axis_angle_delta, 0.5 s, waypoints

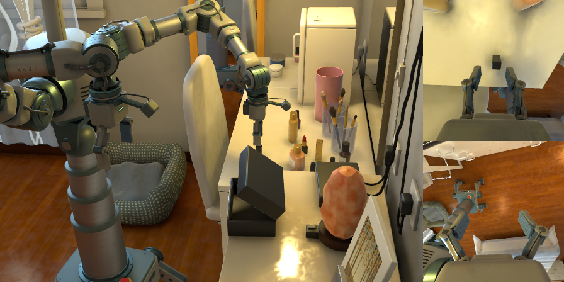R 357 -382 1162, 0 0 -100, 0 -100 0, 96. L 501 286 839, 0 1 -100, 13 -99 -1, 50. Base. Camera 848 -1192 1729, -28 81 -51, 95 30 -5

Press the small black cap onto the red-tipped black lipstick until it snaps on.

right position: 0.0 0.0 0.0
left position: 0.6 -0.8 -5.3
base: 0.0 0.0 0.0
